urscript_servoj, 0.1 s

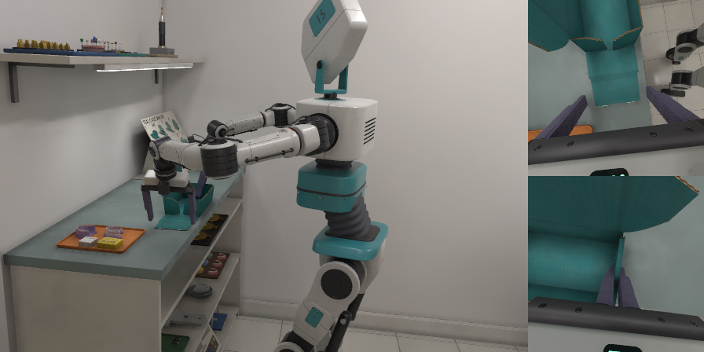R joints 87 16 -97 78 -103 72 48, 572 -31 29, 25 8 -97, 29 -96 0, 9. L joints 74 65 -81 98 -83 71 -44, 482 287 36, 10 -33 -94, -96 -29 0, 128. Torso joints 364. Base. Camera -356 1538 547, 38 -90 -24, -92 -40 4
servoj([1.5166, 0.2726, -1.6857, 1.3613, -1.7921, 1.2512, 0.8430]) # right
rq_move(238) # right
servoj([1.2983, 1.1397, -1.4083, 1.7062, -1.4528, 1.2417, -0.7645]) # left
rq_move(0) # left
set_torso([0.364])
set_base([0.000, 0.000, 0.0000])

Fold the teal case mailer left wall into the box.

servoj([1.5158, 0.2713, -1.6869, 1.3590, -1.7929, 1.2510, 0.8429]) # right
rq_move(255) # right
servoj([1.2892, 1.1383, -1.4509, 1.7008, -1.4616, 1.1881, -0.7742]) # left
set_base([0.000, 0.000, 0.0001])
